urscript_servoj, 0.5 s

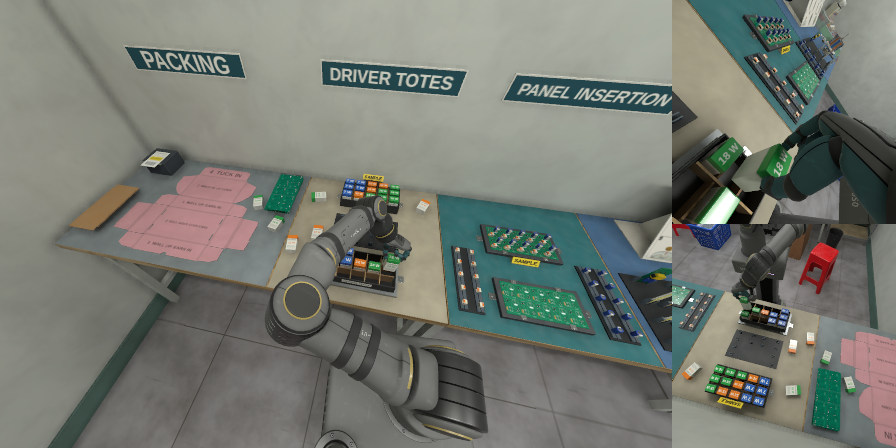R joints -82 72 -83 113 41 70 74, 399 32 128, -9 6 -99, -8 -100 -6, 21, tips 12 16 104, 13 62 105, 5 37 57. Torso joints 539. Base. Camera 15 168 751, 62 7 -78, 12 -99 0
servoj([-1.4318, 1.2536, -1.4523, 1.9779, 0.7114, 1.2234, 1.2961])
rq_move(189)
set_thumb([0.012, 0.016, 0.104])
set_index([0.013, 0.062, 0.105])
set_middle([0.005, 0.037, 0.057])
set_torso([0.539])
set_base([0.000, 0.000, 0.0000])

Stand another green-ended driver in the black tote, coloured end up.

servoj([-1.3830, 1.3389, -1.3106, 1.9661, 0.8248, 1.1264, 1.3151])
rq_move(236)
set_thumb([0.013, 0.023, 0.103])
set_index([0.014, 0.056, 0.104])
set_middle([0.005, 0.037, 0.054])
set_base([0.000, 0.000, 0.0001])
